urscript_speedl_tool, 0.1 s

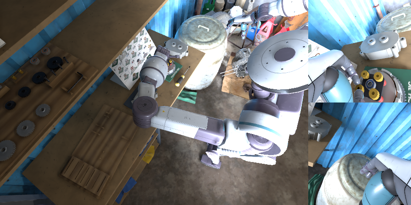R 561 1033 1072, 0 100 0, -68 0 73, 119, tips 21 -14 152, 30 130 154, 6 130 155. L 8 1087 858, -2 100 -1, 10 0 -100, 4, tips 24 -40 133, 27 -75 135, 8 -55 86. Base. Camera 1185, -5 90 43, 100 5 0

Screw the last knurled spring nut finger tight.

speedl(in_tool([0.000, 0.000, 0.000, 0.00, 0.00, 0.00]), a=5) # right
rq_move(0) # right
set_thumb([0.000, 0.000, 0.000]) # right
set_index([0.000, 0.000, 0.000]) # right
set_middle([0.000, 0.000, 0.000]) # right
speedl(in_tool([0.003, -0.005, -0.001, 0.02, -0.01, 1.02]), a=5) # left
rq_move(255) # left
set_thumb([0.000, 0.000, 0.000]) # left
set_index([0.000, 0.000, 0.000]) # left
set_middle([0.000, 0.000, 0.000]) # left
set_base([0.000, 0.000, 0.00])
